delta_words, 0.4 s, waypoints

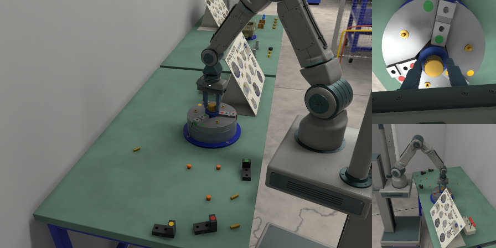R 81 710 1213, 0 100 1, -88 -1 48, 44. Base. Camera 1679, -2 55 84, 100 4 0

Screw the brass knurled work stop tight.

R right 1 near 1 ccw 49
